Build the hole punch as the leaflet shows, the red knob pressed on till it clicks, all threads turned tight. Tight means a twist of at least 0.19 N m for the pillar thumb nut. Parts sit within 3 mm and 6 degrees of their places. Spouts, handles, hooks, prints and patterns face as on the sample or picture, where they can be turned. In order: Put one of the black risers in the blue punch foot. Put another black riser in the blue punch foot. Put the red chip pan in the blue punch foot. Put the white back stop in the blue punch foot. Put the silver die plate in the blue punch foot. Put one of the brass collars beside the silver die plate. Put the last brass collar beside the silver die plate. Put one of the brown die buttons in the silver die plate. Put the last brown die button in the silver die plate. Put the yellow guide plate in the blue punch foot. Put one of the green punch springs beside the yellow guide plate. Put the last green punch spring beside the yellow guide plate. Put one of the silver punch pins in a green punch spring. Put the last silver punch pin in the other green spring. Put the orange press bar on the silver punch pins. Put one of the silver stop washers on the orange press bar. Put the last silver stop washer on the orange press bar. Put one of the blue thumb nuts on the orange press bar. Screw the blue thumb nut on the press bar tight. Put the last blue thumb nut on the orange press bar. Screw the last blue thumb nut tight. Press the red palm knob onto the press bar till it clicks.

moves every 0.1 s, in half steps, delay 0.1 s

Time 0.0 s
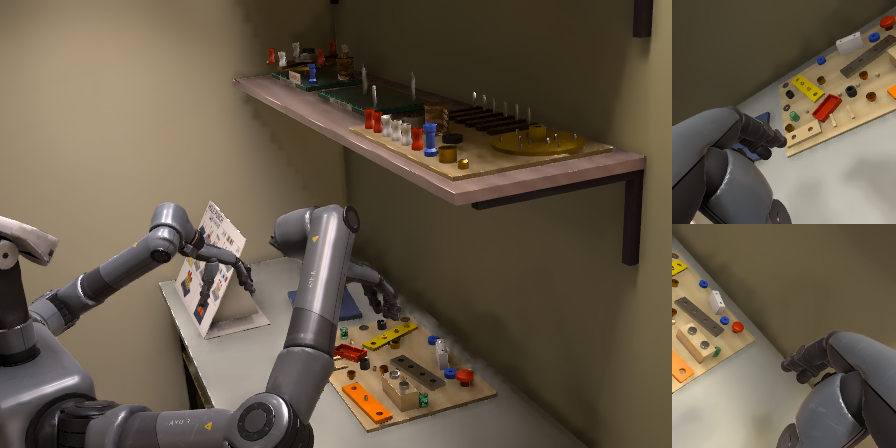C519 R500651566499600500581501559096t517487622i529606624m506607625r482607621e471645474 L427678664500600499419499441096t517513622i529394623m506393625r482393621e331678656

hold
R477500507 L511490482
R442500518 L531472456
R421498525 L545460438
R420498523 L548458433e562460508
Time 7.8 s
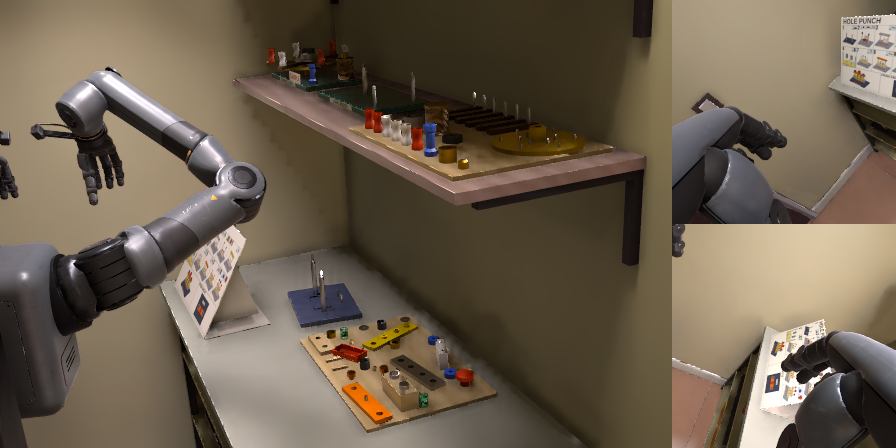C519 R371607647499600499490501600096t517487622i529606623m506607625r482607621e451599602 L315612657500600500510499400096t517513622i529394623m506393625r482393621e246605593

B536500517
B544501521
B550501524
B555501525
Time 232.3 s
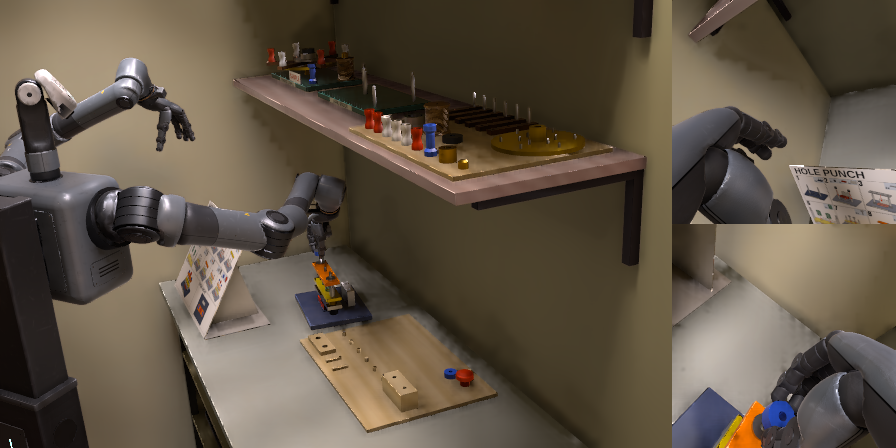C519 R475695771499600499467501594022t517528624i525566624m506567625r486543557e456644666 L385613775500600499451499413096t517513622i529394623m506393625r482393621e292606762

R500510500
R499510502
R500514500
R500512500
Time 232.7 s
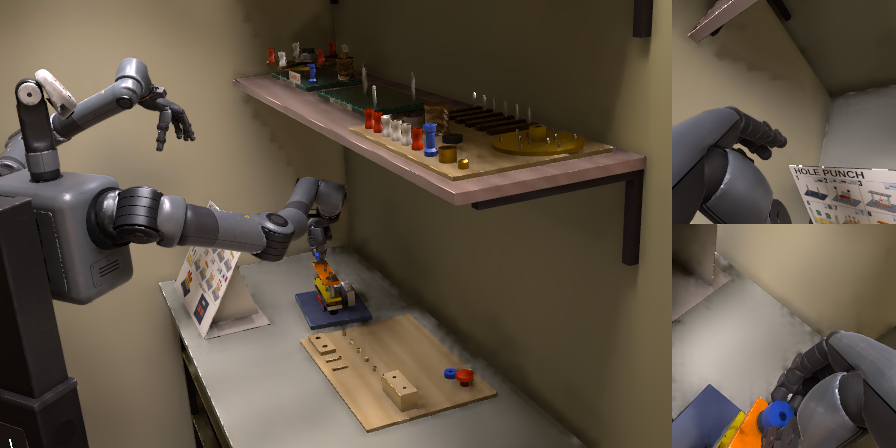C519 R475698771500600500467500594022t517528624i525566624m506567625r486543557e455645665 L385613775500600499451499413096t517513622i529394623m506393625r482393621e292606762

R500510500
R500506500
hold
Rt501509497i500496499m500495498
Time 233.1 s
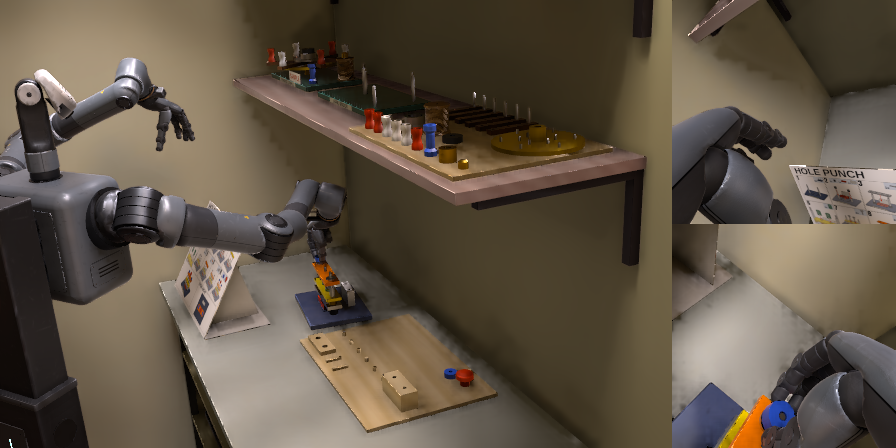C519 R475699771500600500467500594022t517528624i525566624m506566624r486543557e455646666 L385613775500600500451500413096t517513622i529394623m506393625r482393621e292606762

Rt502510497
R501504498500506500500t502511497i500495499
R501504498498536499500
R500502500498566499500t501510498
R500502500500582500500
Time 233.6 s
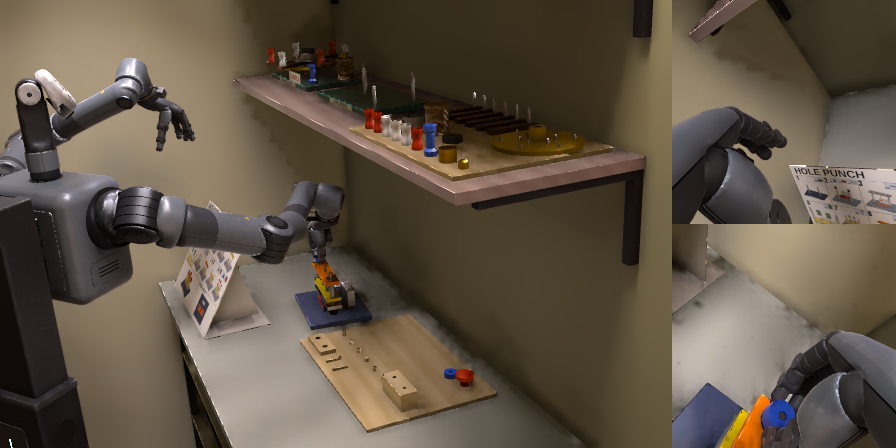C519 R475700771500600499478501598021t518528623i525566624m506566624r486543557e456647663 L385613775500600499451499413096t517513622i529394623m506393625r482393621e292606762

R500502500500586500500
R500502500500584500500
R500504500502578501500
R500502500503550499500
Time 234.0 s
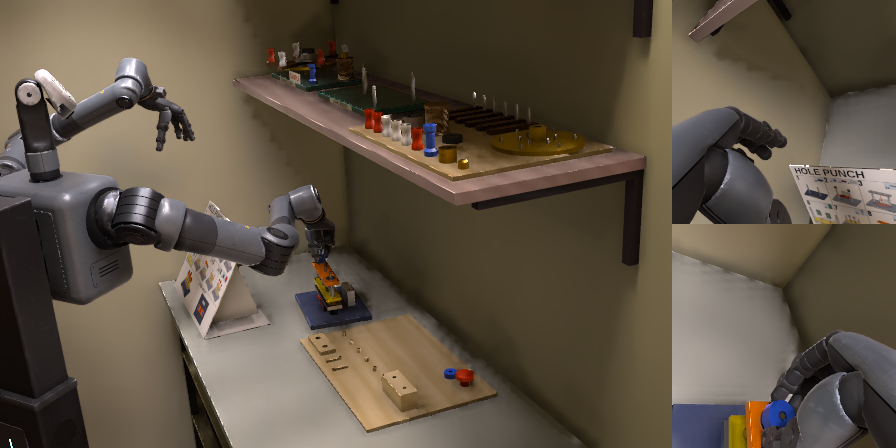C519 R475700771499600499539502592021t517528624i525566624m506566624r486543557e455652659 L385613775500600499451499413096t517513622i529394623m506393625r482393621e292606762

hold
Rt501508498i500496499
Rt501507498i500497499m500496499
Rt500506499m500497499
